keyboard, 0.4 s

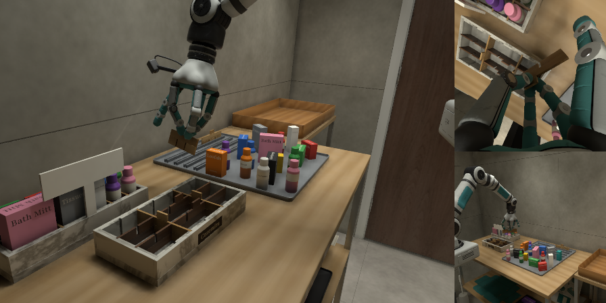R -83 183 673, -19 96 -21, 81 27 51, 2, tips 0 -7 146, 89 -29 145, 6 8 148, -6 8 148, -43 -14 147. Base. Camera 354, 1 32 95, 100 -5 0

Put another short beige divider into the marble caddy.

> a18 r19 s107 k2 q15 j4 x2
